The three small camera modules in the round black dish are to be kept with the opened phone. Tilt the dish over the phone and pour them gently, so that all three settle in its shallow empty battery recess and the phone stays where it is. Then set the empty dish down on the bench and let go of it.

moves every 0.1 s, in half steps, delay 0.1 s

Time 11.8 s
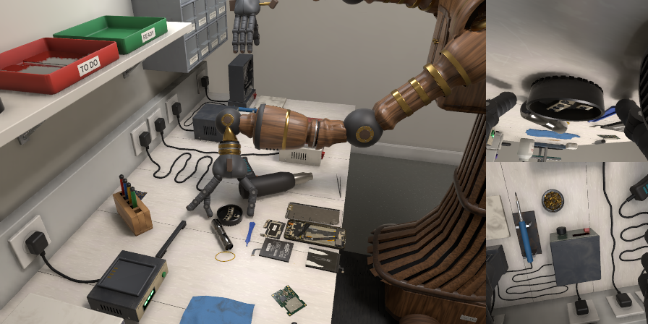C533 R502582551504599487469489406126t500425645i523574647m500574647r477574647e584545564 L487658437499578437600504503087t500552644i523397629m500448646r477397629e573612459

Lt500502501
L500502497
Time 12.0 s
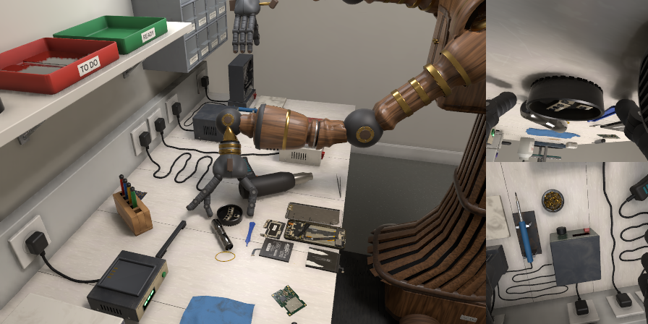C533 R502582551504599487469489406126t500425645i523574647m500574647r477574647e584545564 L487658437499578437600504503089t500554645i523397629m500448646r477397629e573612460

hold
Lm500507500
Lm500517500
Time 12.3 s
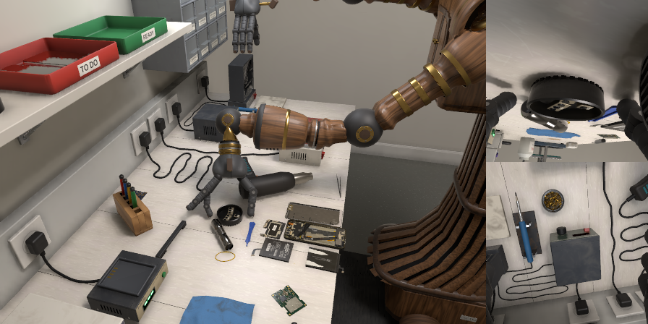C533 R502582551504599487469489406126t500425645i523574647m500574647r477574647e584545564 L487658437499578437600504503089t500554645i523397629m500448647r477397629e572612460

Lt500488500m500516501
Lt500479499m500513501
